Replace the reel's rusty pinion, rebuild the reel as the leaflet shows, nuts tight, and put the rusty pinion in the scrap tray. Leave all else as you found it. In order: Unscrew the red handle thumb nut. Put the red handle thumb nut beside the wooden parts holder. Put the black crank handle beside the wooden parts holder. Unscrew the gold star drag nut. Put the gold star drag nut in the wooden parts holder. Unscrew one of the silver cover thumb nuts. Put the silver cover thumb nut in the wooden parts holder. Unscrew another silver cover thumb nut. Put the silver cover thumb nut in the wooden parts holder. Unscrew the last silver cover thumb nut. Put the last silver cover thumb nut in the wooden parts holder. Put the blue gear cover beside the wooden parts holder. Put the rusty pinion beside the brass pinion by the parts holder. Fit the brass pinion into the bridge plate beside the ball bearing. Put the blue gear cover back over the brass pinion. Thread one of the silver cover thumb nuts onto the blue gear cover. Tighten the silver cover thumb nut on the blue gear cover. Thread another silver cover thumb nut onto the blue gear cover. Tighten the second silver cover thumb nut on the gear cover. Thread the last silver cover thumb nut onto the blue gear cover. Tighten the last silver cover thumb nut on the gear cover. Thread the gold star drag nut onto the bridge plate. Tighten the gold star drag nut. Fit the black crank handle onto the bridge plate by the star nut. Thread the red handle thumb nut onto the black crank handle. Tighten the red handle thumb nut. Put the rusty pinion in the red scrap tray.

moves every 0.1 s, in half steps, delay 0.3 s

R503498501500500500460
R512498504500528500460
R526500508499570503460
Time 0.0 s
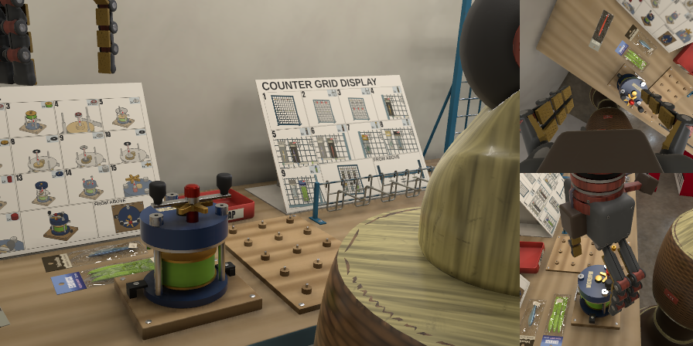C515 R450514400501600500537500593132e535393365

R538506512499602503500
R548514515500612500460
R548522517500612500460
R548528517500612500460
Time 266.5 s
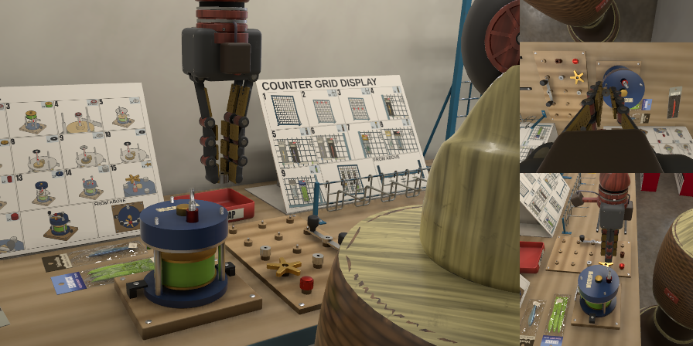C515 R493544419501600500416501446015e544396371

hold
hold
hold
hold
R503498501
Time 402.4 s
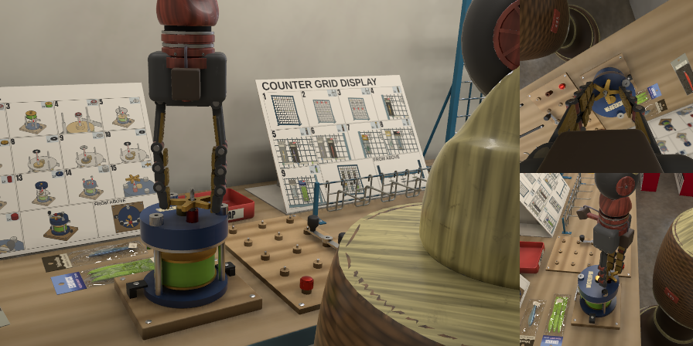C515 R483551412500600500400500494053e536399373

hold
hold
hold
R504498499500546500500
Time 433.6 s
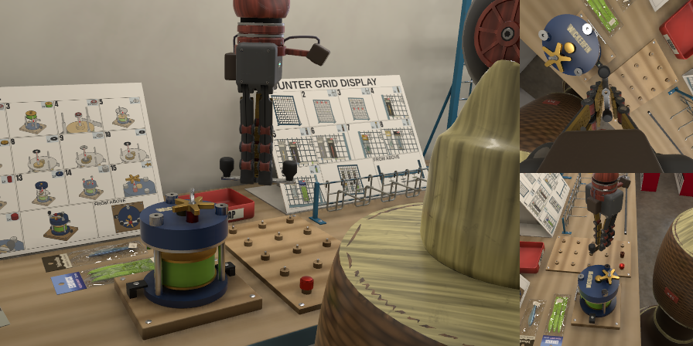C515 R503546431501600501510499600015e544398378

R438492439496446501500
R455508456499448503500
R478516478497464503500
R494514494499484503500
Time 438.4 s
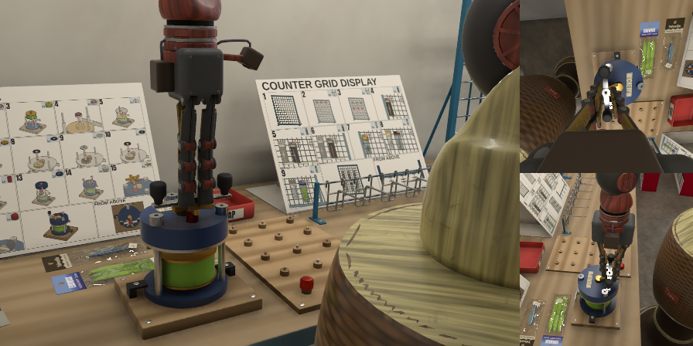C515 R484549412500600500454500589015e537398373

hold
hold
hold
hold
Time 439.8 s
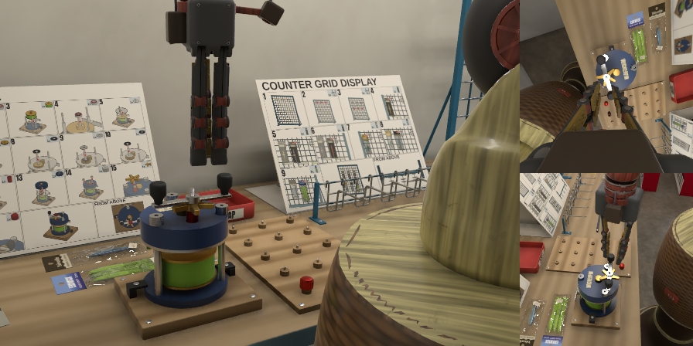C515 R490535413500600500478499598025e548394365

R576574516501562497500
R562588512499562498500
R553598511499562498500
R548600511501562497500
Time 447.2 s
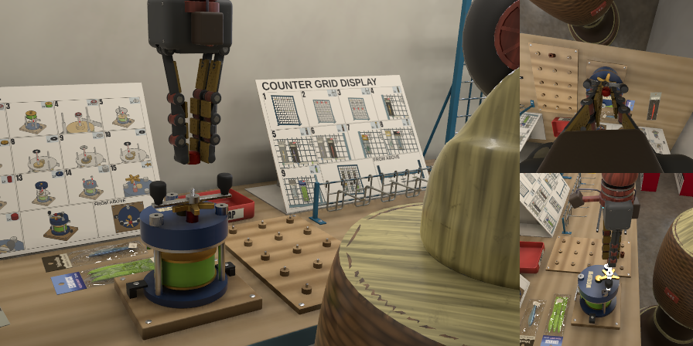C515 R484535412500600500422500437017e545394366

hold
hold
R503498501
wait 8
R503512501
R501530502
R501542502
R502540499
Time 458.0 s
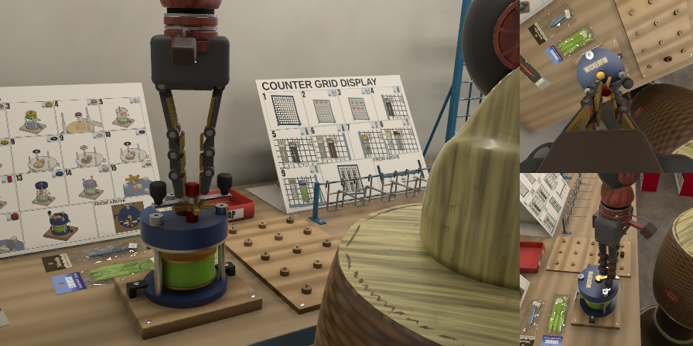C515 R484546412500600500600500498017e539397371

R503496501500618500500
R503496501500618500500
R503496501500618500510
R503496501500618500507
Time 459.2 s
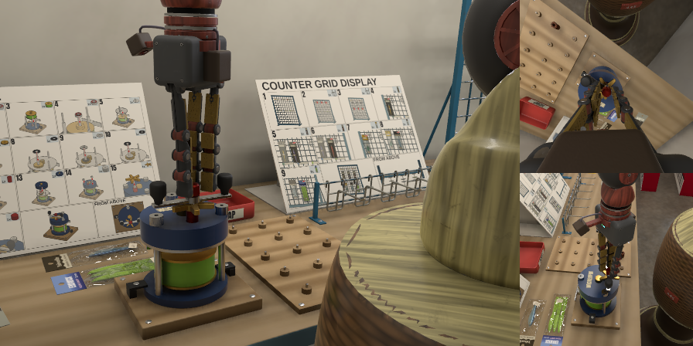C515 R484546412500600500457500410024e539397371

R503498501500408500500
R503498501500384500500
R503496501500382500500
R504496499500382500500
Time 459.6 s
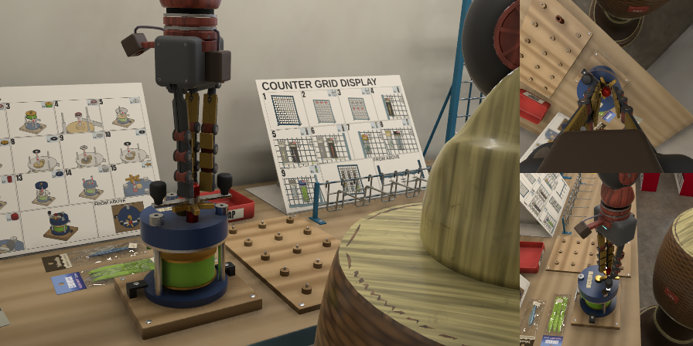C515 R484546412500600500477500403024e539397371

R504496499500382500500
R504498499500382500500
R503498501500380500500
R503498501500380500500
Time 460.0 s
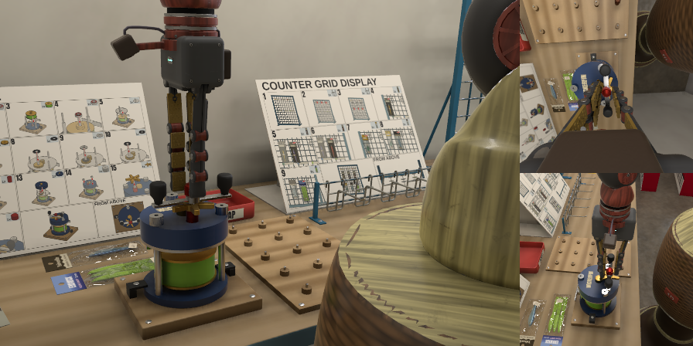C515 R484546412500600500547500412024e539397371

R503496501500382500500
R502496499502382499500
R502496499503382501500
R502498499500382500500
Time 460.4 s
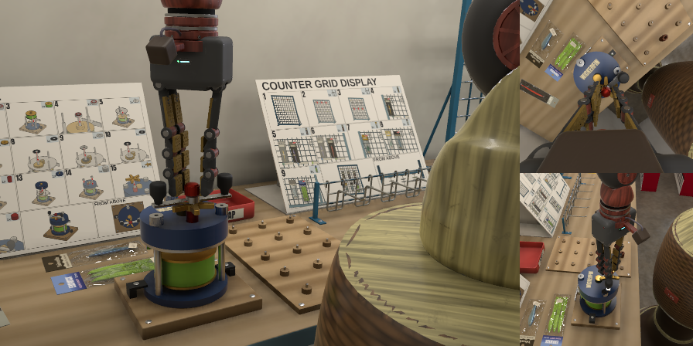C515 R484546412500600500597500476024e539397371

R503498501500382500500
R501498502500382500500
R500498500500382500500
R502498499502382499500
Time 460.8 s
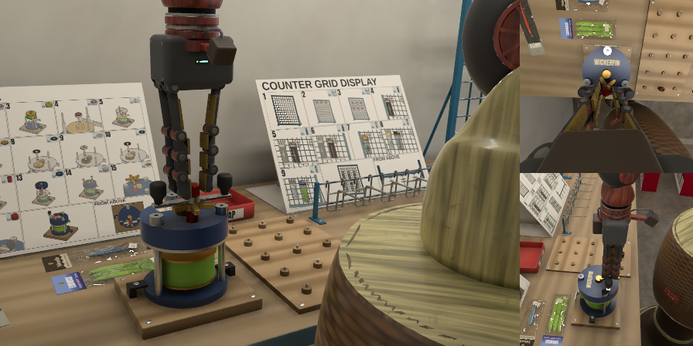C515 R484546412500600500577500564024e539397371

R502496499502382499500
R502496499500382500500
R502496499500382500500
R502498499500382500500
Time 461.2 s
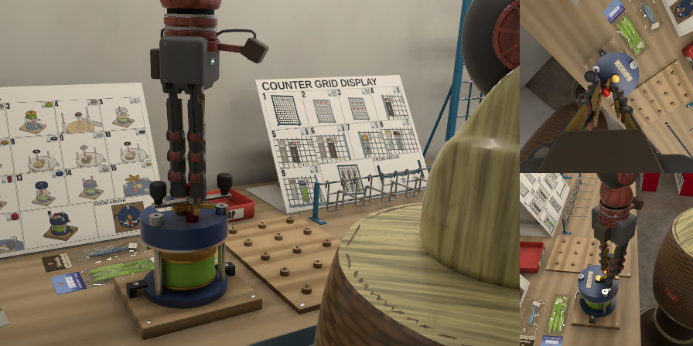C515 R484546412500600500504500600024e539397371

R502498499503382501500
R502498499501382502500
R502496499500382500486
R502496499502382499500
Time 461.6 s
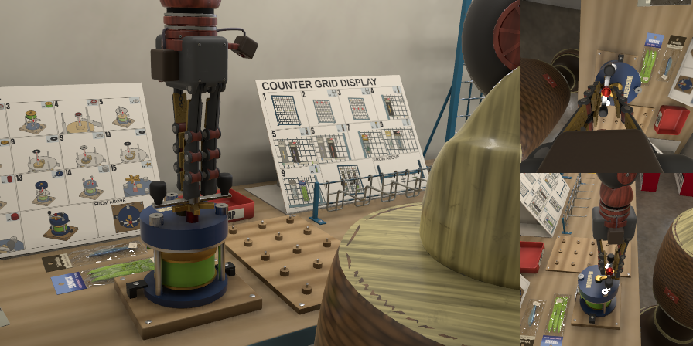C515 R484546412500600500429500571024e539397371

R502498499502388499500
R502498499500428500500
R502498499500470500500
hold
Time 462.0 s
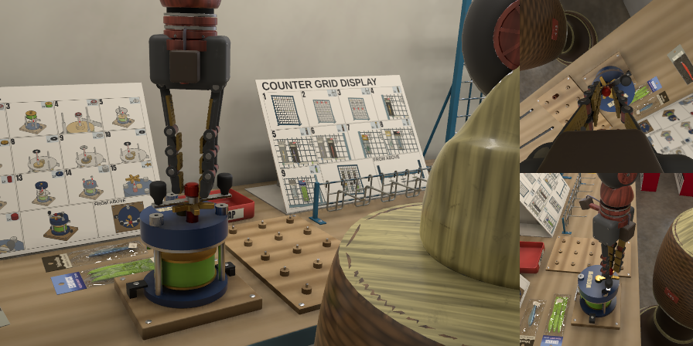C515 R484546412500600500400500495024e539397371

hold
hold
hold
R503496501500546500500
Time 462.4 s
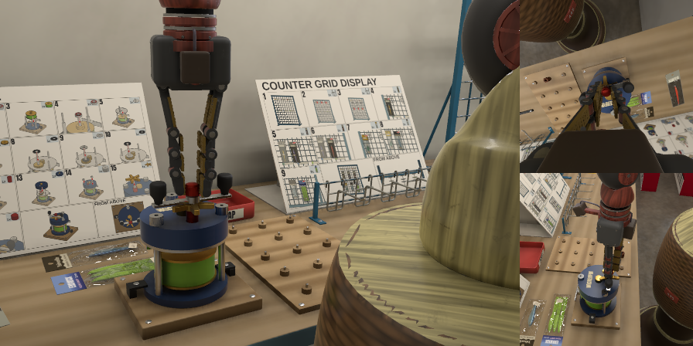C515 R484546412500600500404500473018e539397371

R503496501498594501500
R503496501498618501500
R503496501500618500500
R503496501500618500500
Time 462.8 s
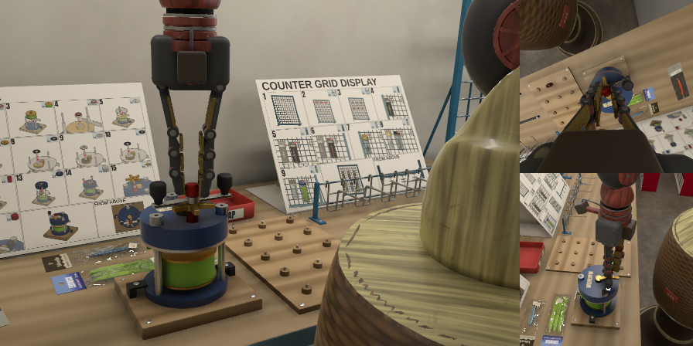C515 R484546412500600500400500493017e539397371

R503496501500618500500
R503496501500618500500
R503496501501618502500
R503496501499618503500
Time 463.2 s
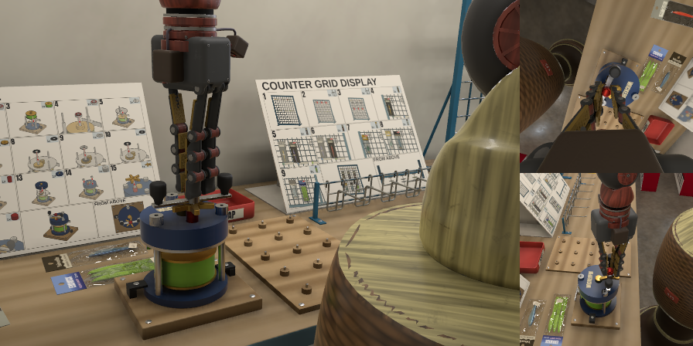C515 R484546412500600500421500561017e539397371

R503496501499618503500
R503496501500618500500
R503496501500618500500
R503496501498618501500
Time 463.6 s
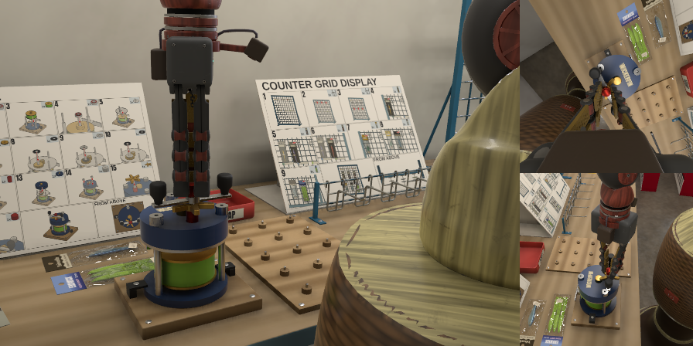C515 R484546412500600500502500600017e539397371

R503498501498620501500
R503496501498620501500
R503496501501618502500
R503496501501618502500
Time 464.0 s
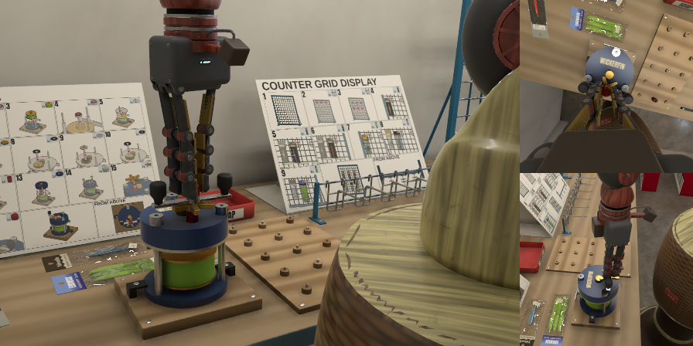C515 R484546412500600500568500573017e539397371

R503496501501618502500
R503498501500618500500
R503498501500618500500
R503496501501618502500
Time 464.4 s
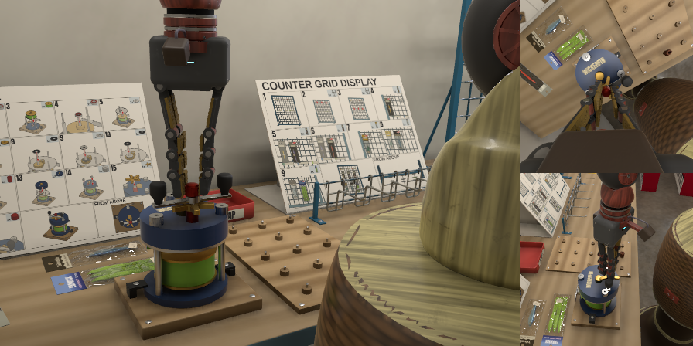C515 R484546412500600500599500487017e539397371

R503496501499618503500
R503496501499618503500
R503498501500618500510
R503498501500618500507
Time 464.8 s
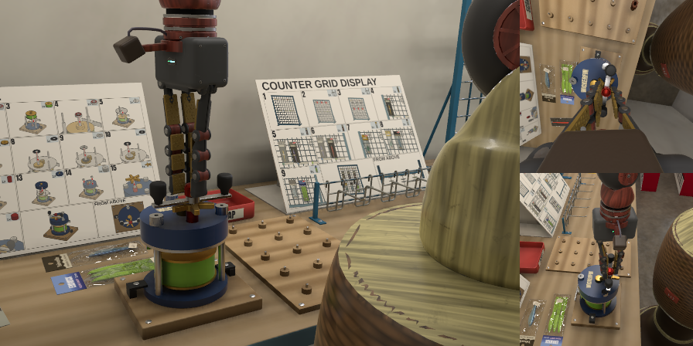C515 R484546412500600500558500418017e539397371

R503498501500612500500
R503496501500574500500
hold
hold
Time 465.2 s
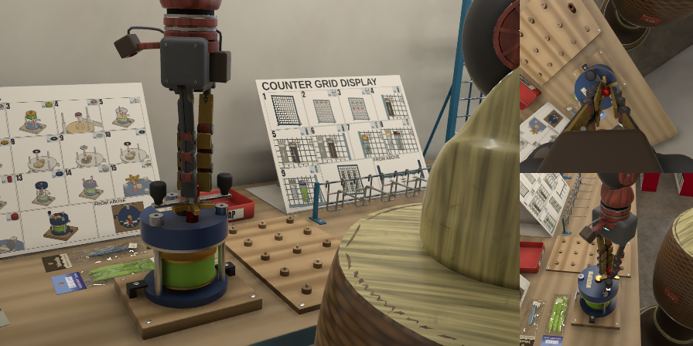C515 R484546412500600500479500402017e539397371

hold
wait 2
R504498499500454500500
R504498499500408500500
R502498499500384500500
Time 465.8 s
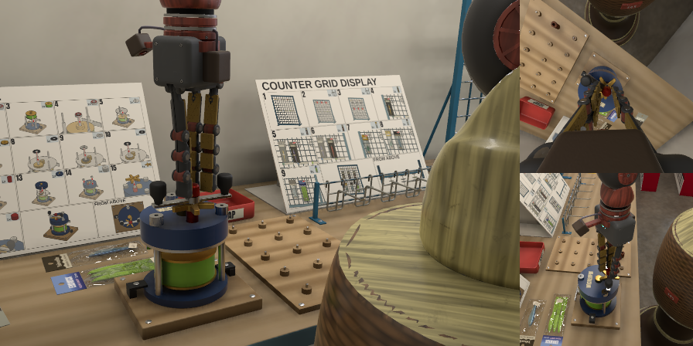C515 R484546412500600500458500409024e539397371

R502498499500382500500
R503498501500382500500
R503496501500382500500
R503496501500382500500
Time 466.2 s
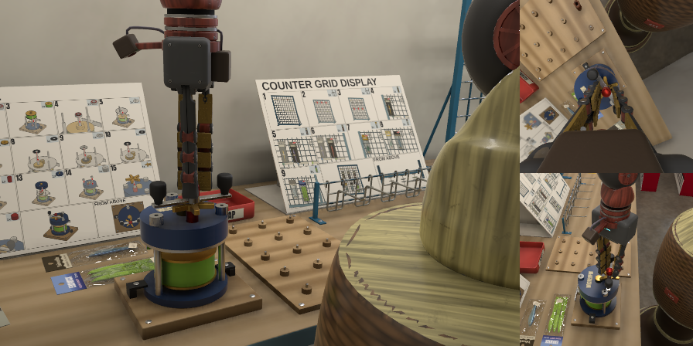C515 R484546412500600500507500400024e539397371

R502496499500380500500
R502498499502380499500
R502498499503382501500
R502498499500382500500
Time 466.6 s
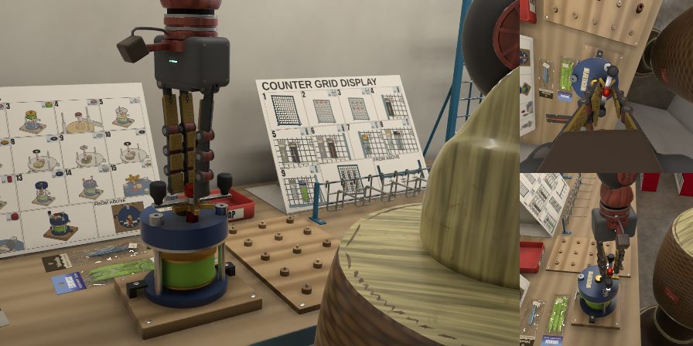C515 R484546412500600500579500438024e539397371

R504496501500382500500
R503498501500382500500
R503498501500382500500
R502498499502382499500
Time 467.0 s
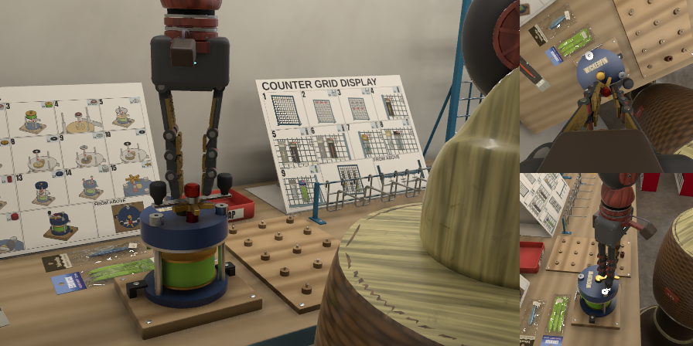C515 R484546412500600500599500517024e539397371

R502496499502382499500
R502496499500382500500
R502498499500382500500
R501498502500382500500
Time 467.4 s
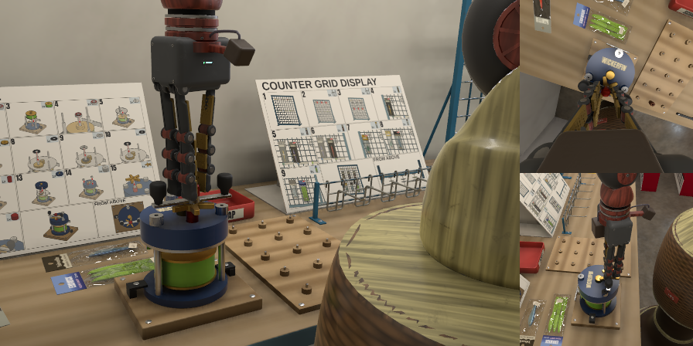C515 R484546412500600500554500584024e539397371

R502498499502382499500
R502496499502382499500
R502496499500382500500
R502496499500382500500
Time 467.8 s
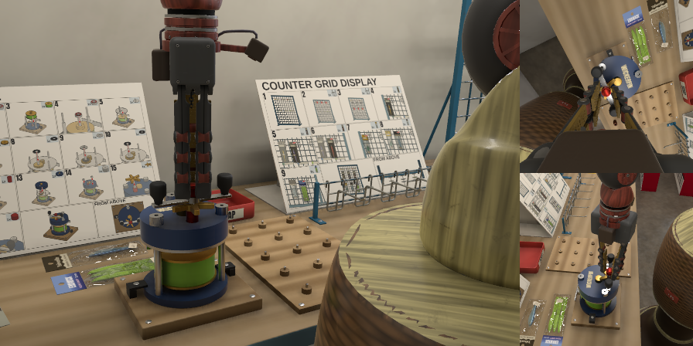C515 R484546412500600500473500596024e539397371

R502498499501382502486
R502498499501382502500
R502498499500388500500
R502498499502428499500
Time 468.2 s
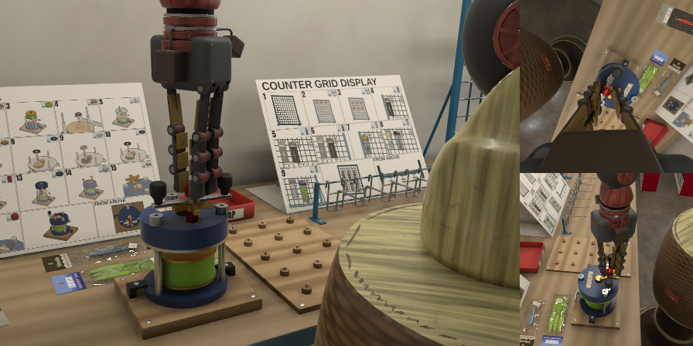C515 R484546412500600500411500545024e539397371

R502498499502470499500
hold
hold
hold
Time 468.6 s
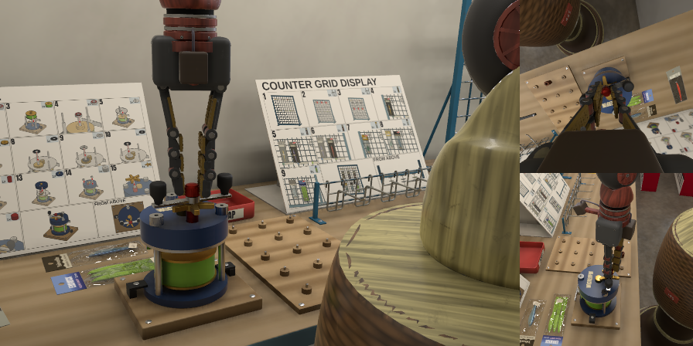C515 R484546412500600500403500475018e539397371

hold
R503498501498546501500
R503498501498594501500
R503498501498618501500
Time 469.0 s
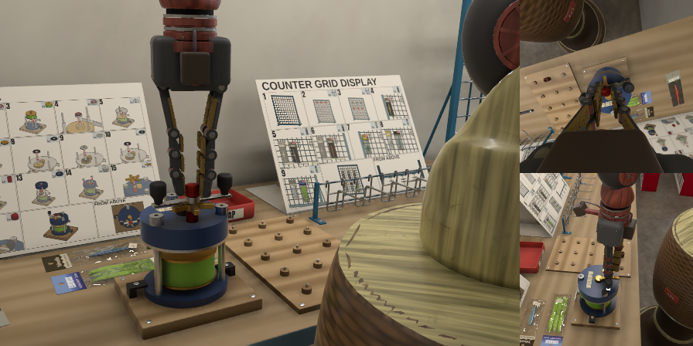C515 R484546412500600501404500473017e539397371

R503498501500618500500
R503498501500618500500
R503498501500618500500
R503498501500618500500
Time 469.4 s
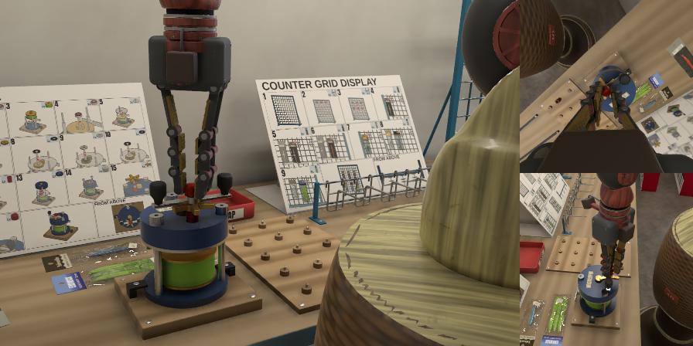C515 R484546412500600500403500524017e539397371

R503498501498618501500
R503498501499618503500
R503498501501618502500
R503498501500618500500
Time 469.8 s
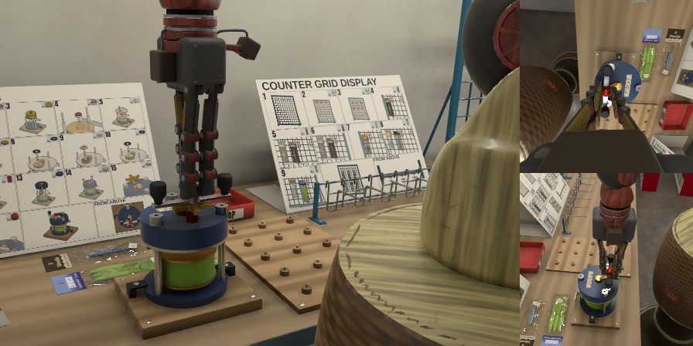C515 R484546412500600500452500588017e539397371

R503498501498618501500
R503498501498618501500
R503498501500618500500
R503496501500618500500
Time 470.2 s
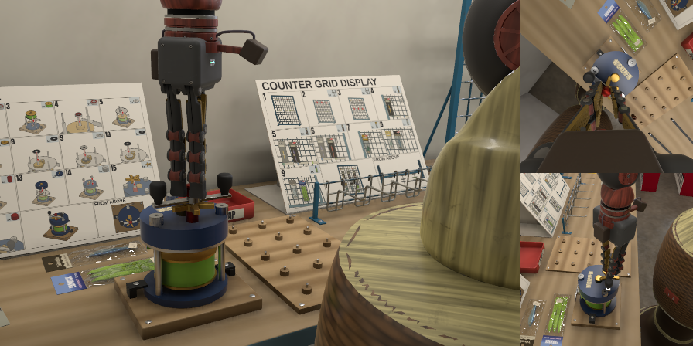C515 R484546412500600500533500594017e539397371

R503498501501618502500
R503498501501618502500
R503498501500618500500
R503498501498618501500
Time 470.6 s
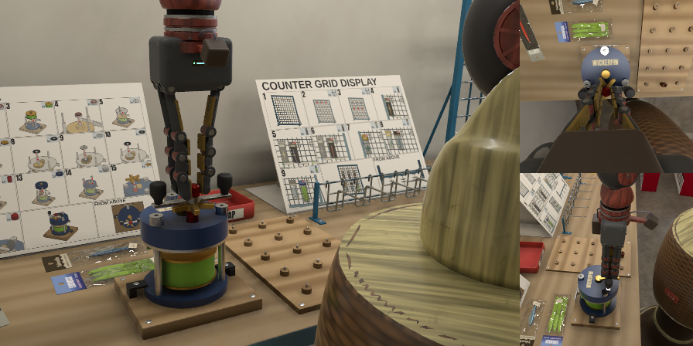C515 R484546412500600500592500539017e539397371

R503496501499618503500
R503496501500618500500
R503498501500618500500
R503498501500618500500
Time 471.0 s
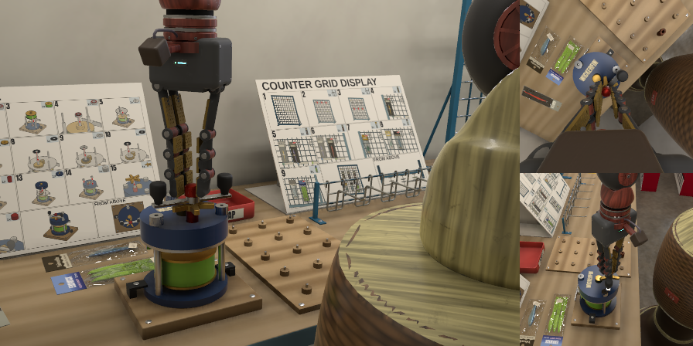C515 R484546412500600500591500458017e539397371

R503498501500620500510
R503498501500618500507
R503496501500610500500
R503496501500572500500
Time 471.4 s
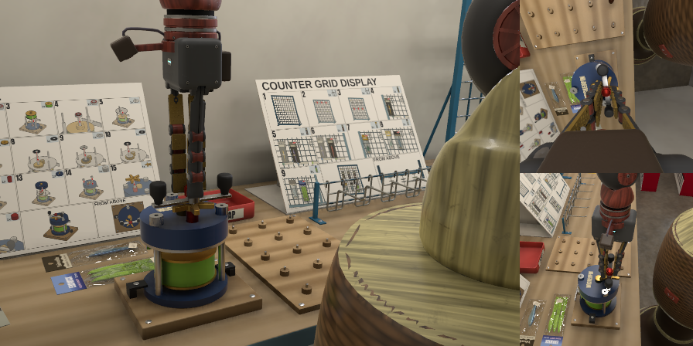C515 R484546412500600500540500408017e539397371

R503498501500530500500
hold
hold
hold
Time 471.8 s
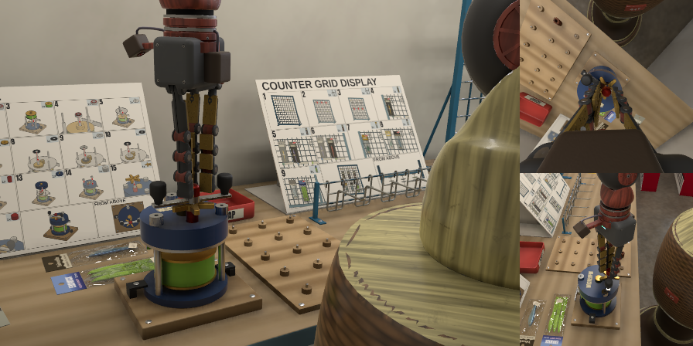C515 R484546412500600500460500408025e539397371

hold
R504496499500454500500
R504496499500408500500
R502496499500386500500
R502498499500384500500
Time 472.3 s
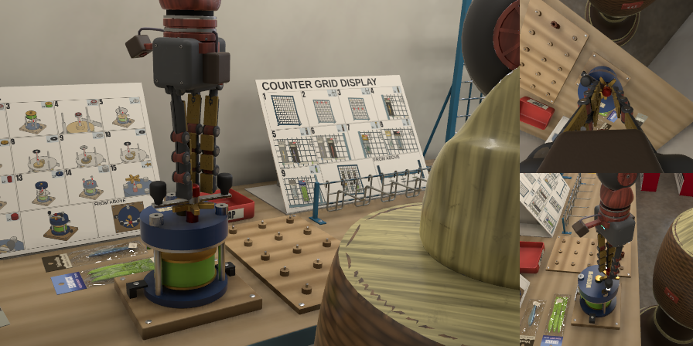C515 R484546412500600500458500409024e539397371

R502498499500384500500
R502498499500384500500
R503496501500384500500
R503496501500382500500
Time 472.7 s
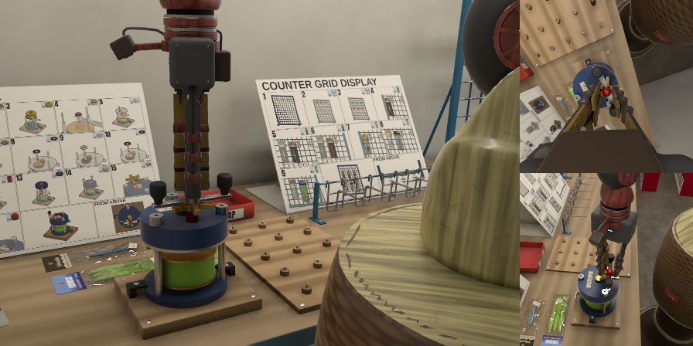C515 R484546412500600500517500401024e539397371

R503498501500384500500
R502498499500384500500
R502498499500384500500
R502496499501382502500
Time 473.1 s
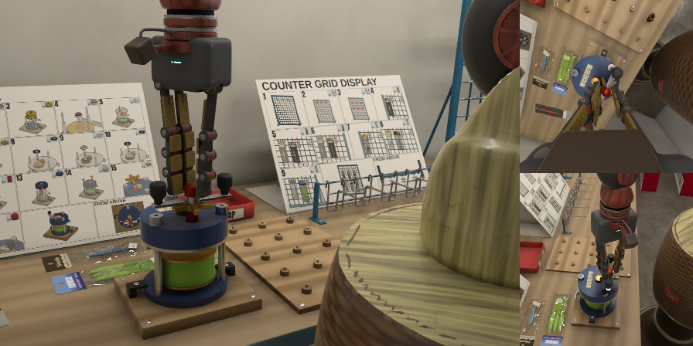C515 R484546412500600500589500454024e539397371

R503498501501384502500
R503498501502384499500
R503498501502384499500
R502496499502384499500
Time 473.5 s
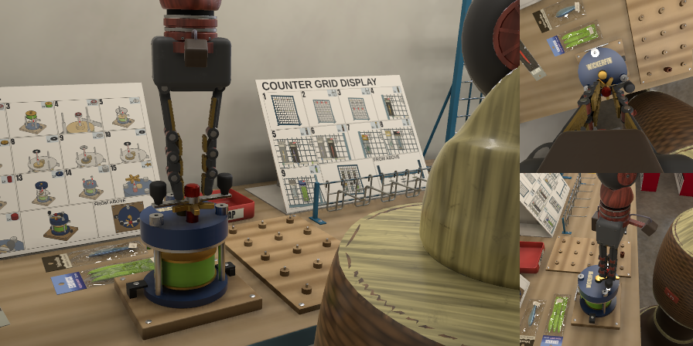C515 R484546412500600500594500534024e539397371

R502496499500384500500
R502498499500382500500
R502498499500384500500
R502498499502384499500
